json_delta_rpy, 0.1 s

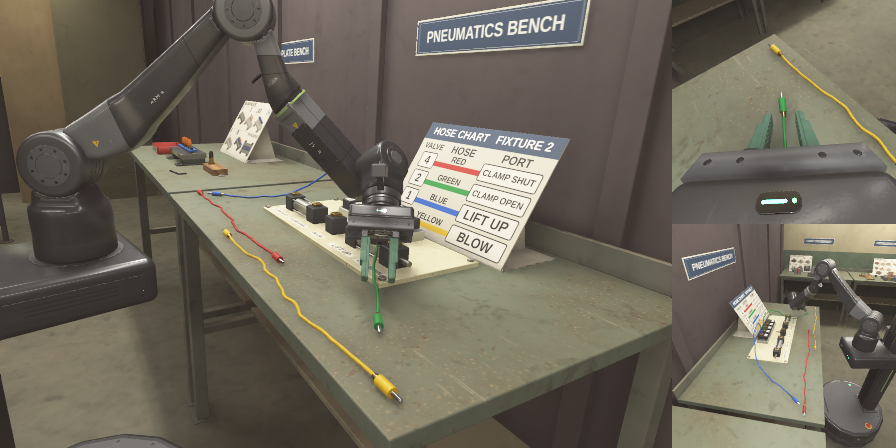R 398 -500 66, -53 -52 -67, -71 71 1, 32. Base. Camera -108 -986 356, 62 73 -29, 77 -64 3

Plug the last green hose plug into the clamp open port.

{"arm": {"position": {"x": -2.3, "y": -2.1, "z": -2.2}, "rotation": {"roll": -0.1, "pitch": 0.2, "yaw": 0.0}}}
